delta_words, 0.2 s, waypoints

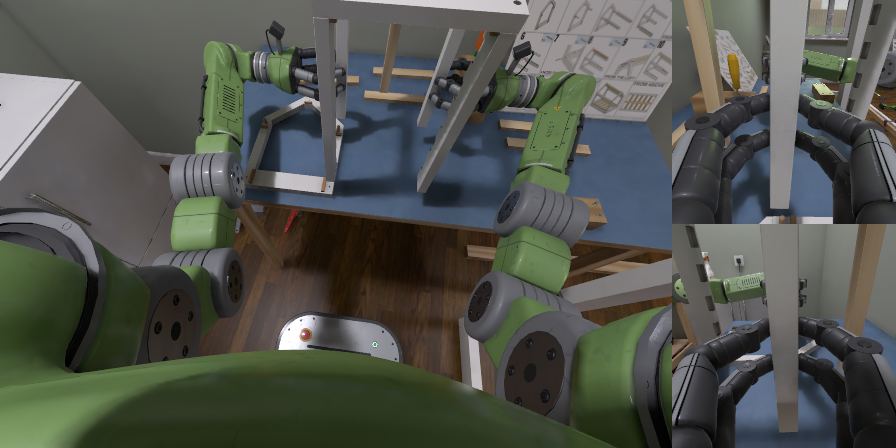R 213 375 504, -99 0 14, 14 -1 99, 14, tips 18 -15 146, 18 16 146, -18 16 146, -18 -14 146. L 8 374 533, 99 0 -14, -14 0 -99, 14, tips 18 15 146, 18 -16 146, -18 -16 146, -18 14 145. Base. Camera 550, 0 90 44, 100 0 0

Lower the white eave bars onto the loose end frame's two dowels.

R up 1 tipaway 0 close 14t500539473i500447455m500448457r500550459 L left 1 up 1 tipaway 0 close 14t500461472i500553456m500552457r500451460 B500510500
